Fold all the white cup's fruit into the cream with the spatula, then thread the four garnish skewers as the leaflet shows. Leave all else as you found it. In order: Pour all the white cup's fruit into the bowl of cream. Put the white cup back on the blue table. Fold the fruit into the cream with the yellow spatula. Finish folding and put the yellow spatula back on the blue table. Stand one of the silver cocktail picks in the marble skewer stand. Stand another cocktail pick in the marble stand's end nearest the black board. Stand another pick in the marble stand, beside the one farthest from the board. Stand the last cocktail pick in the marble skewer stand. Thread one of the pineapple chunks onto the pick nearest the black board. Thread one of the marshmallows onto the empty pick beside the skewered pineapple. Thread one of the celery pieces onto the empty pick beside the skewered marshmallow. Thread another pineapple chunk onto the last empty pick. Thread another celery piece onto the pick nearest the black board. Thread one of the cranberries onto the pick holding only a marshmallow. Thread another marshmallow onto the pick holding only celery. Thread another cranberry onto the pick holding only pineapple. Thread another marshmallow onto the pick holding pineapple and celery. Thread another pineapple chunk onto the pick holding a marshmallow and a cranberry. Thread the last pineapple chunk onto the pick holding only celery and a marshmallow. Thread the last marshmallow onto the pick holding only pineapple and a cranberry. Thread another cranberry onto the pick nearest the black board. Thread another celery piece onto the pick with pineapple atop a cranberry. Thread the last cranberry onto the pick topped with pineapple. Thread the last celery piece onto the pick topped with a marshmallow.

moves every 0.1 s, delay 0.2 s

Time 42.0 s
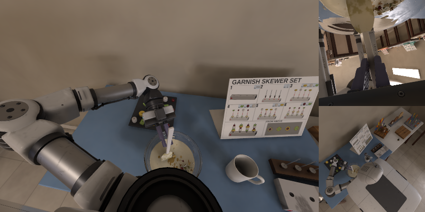C549 R509605295531543415594500534012e423558288 E510549

R522501504
R515501520
R503501532
R491501535
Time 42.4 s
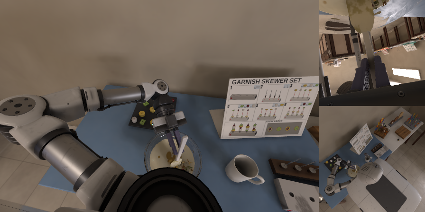C549 R517606295531542415594500534012e426559295 E510549

R480501528
R475501515
R478501496
R485500480
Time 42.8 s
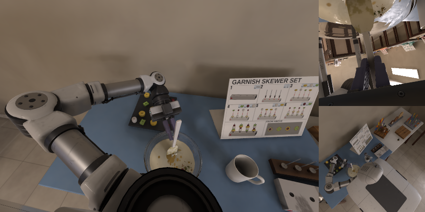C549 R509606306531542415594500535012e427560296 E510549

R497500468
R509501465
R520501472
R525501485
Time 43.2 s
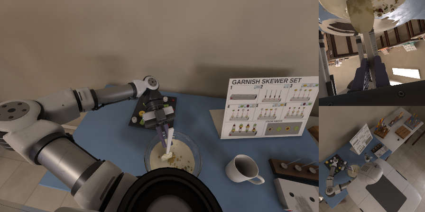C549 R510607293531543415594500534012e423559288 E510549

R522501504
R515501520
R503501532
R491500535
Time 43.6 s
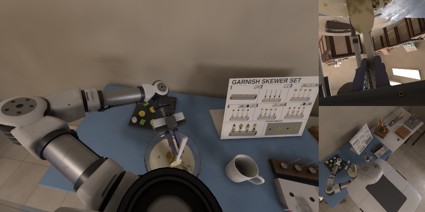C549 R518607296531542415594500534012e426559295 E510549

R481499528
R475499515500500501500
R477501496
R485502480
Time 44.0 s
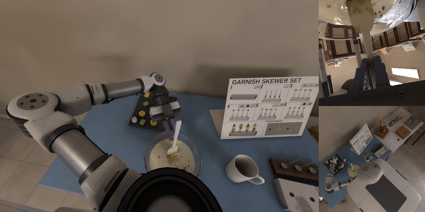C549 R511607306531542415594500534012e427560296 E510549

R498502468
R509501465
R519499472
R525498485
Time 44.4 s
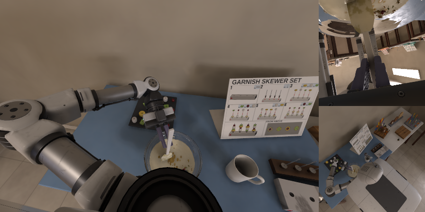C549 R510608293531543415594501534012e423559289 E510549

R522500504
R515503520
R503504532
R491502535
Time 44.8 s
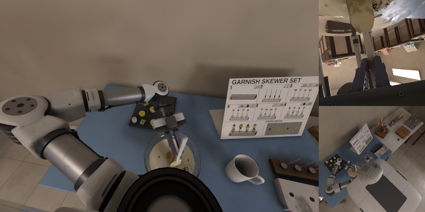C549 R517608295530542415594501534012e427560296 E510549

R481498528
R476495515
R478499496
R484505480
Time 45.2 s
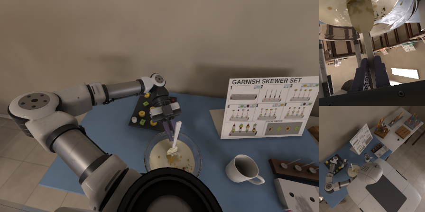C549 R509607306531543415594500535012e427560297 E510549

R497505468
R509502465
R520496472
R525493485
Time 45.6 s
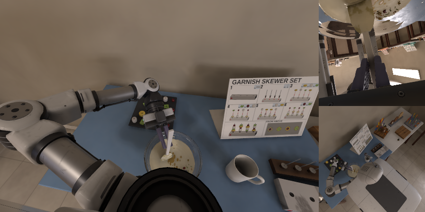C549 R510609293531543415594501534012e423560289 E510549

R522499507
R514506527
R498504538
R483498537
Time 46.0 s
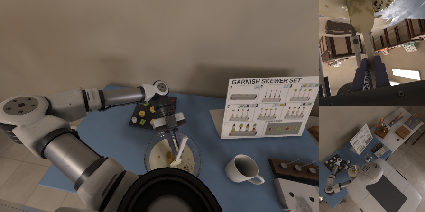C549 R517609296530542415594501534012e427560296 E510549

R474496519
R474498497
R485502475
R501504462
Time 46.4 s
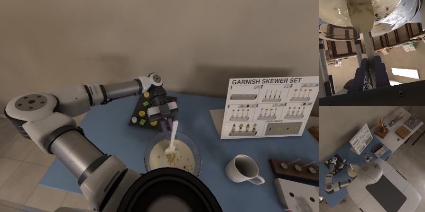C549 R508608303531543415594500535012e426560294 E510549

R517499465
R525493476
R519494488
hold
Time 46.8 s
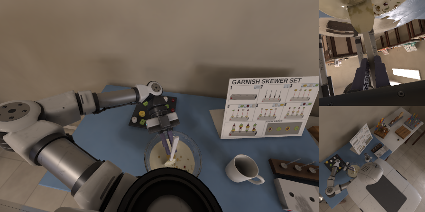C549 R513607291530543415594501534012e424559290 E510549

R501499500
hold
hold
R506505515500500499500
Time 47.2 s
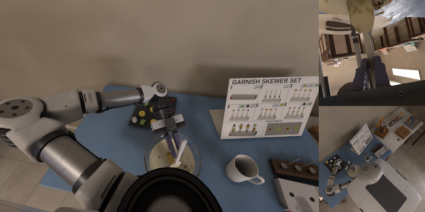C549 R515607290531543415594501534012e424558291 E510549

R509508530
R499504539
R484497537
R474496519
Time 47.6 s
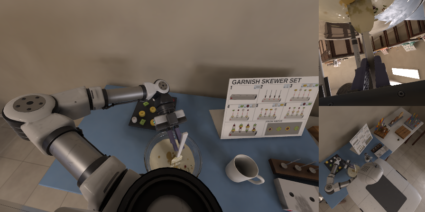C549 R516609300531542415594500534012e428561298 E510549

R474499497
R486503475
R501504462
R517499465
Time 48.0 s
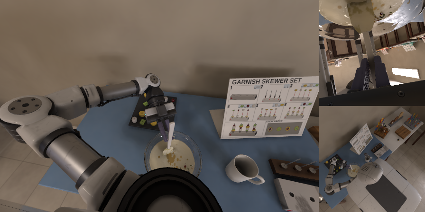C549 R508608301531542415594500534012e425560292 E510549

R526494478
R524498503
R515505525
R499503538
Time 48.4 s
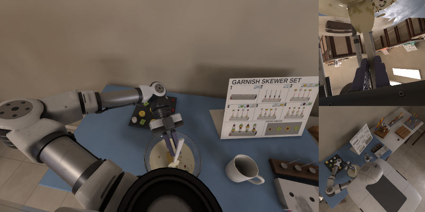C549 R517608294531542415594500534012e425559293 E510549

R484497537
R475496519
R474499498
R485503475
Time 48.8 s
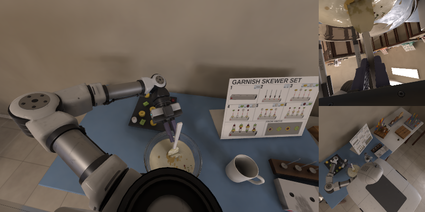C549 R511608305531542415594500534012e427561297 E510549

R501504462
R517499465
R526493479
R525498503
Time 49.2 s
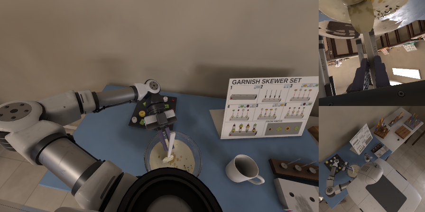C549 R511609293531542415594500534012e423560290 E510549

R516505525
R498503537
R483498537
R474496519
